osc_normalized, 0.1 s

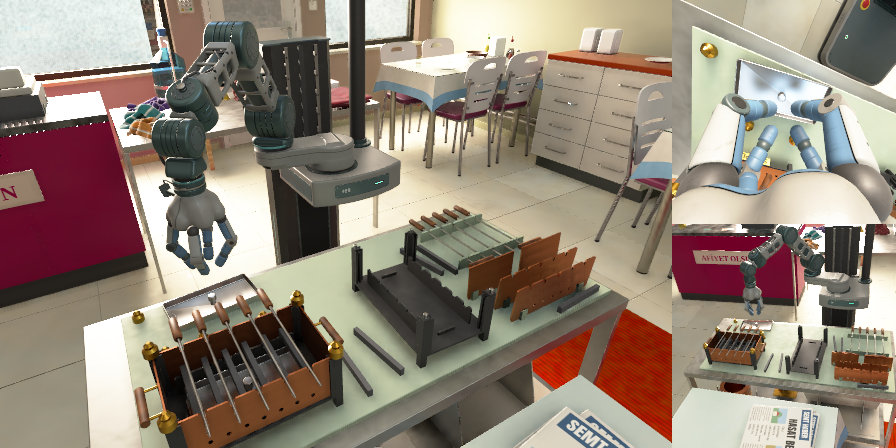R 355 -450 126, 0 1 -100, 39 92 1, 32, tips 0 -26 158, 26 0 157, 0 26 157, -26 0 157. Base. Camera 1156 -561 623, -78 40 -49, 48 88 -3

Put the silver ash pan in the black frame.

[-0.001, -0.011, -0.034, 0.000, -0.004, -0.009, 0.59, 0.000, 0.000, 0.000, 0.000, 0.000, 0.000, 0.000, 0.000, 0.000, 0.000, 0.000, 0.000, 0.000, 0.000, 0.000]
